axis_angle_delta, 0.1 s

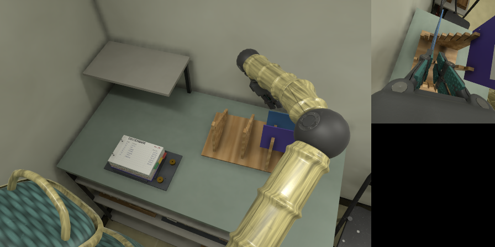R 905 -231 256, 2 -52 -85, -100 -5 1, 12. Base. Camera 91 -293 1213, 51 31 -80, 39 -92 -11

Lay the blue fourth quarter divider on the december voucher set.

position: 0.1 0.1 -0.6; rotation: -0.45 -0.68 0.58 0.4
